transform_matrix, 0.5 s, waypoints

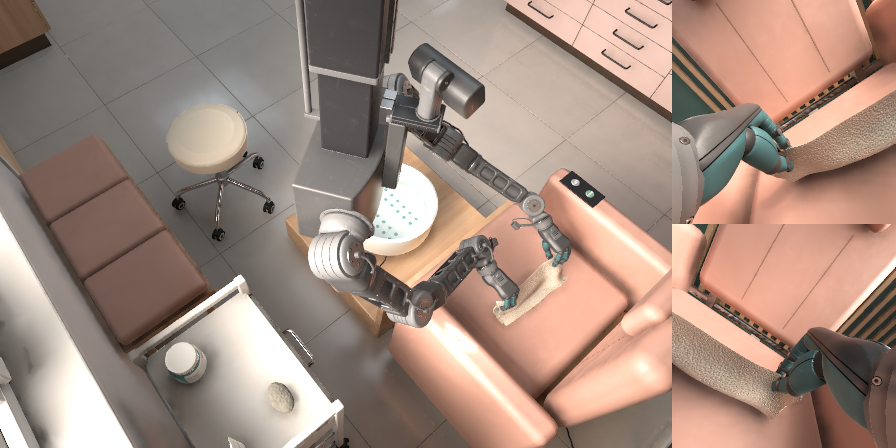R 535 -11 241, 32 -22 -92, 76 -52 39, 1, tips 18 35 126, 22 53 126, 5 48 126, -13 47 122. L 665 176 239, 31 -22 -93, -77 52 -38, 3, tips 12 -33 126, 22 -52 126, 3 -50 127, -13 -48 122. Base. Camera 189 -717 1796, -15 46 -87, 96 29 -1
right matrix: 0.565 0.762 0.317 0.535 0.825 -0.520 -0.222 -0.011 -0.004 0.387 -0.922 0.241; gripper: 0.001; thumb: 0.018 0.035 0.126; index: 0.022 0.053 0.126; middle: 0.005 0.048 0.126; ring: -0.013 0.047 0.122
left matrix: -0.562 -0.768 0.307 0.665 -0.827 0.519 -0.216 0.176 0.006 -0.375 -0.927 0.239; gripper: 0.003; thumb: 0.012 -0.033 0.126; index: 0.022 -0.052 0.126; middle: 0.003 -0.050 0.127; ring: -0.013 -0.048 0.122
base: 0.000 0.000 0.000

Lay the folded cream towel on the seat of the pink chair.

right matrix: 0.566 0.818 0.103 0.494 0.825 -0.560 -0.079 0.017 -0.007 0.129 -0.992 0.200; gripper: 0.000; thumb: 0.017 0.056 0.119; index: 0.020 0.042 0.122; middle: 0.005 0.042 0.123
left matrix: -0.561 -0.822 0.097 0.625 -0.828 0.557 -0.066 0.206 0.001 -0.117 -0.993 0.198; gripper: 0.000; thumb: 0.017 -0.056 0.118; index: 0.020 -0.042 0.122; middle: 0.005 -0.042 0.122; ring: -0.012 -0.046 0.121
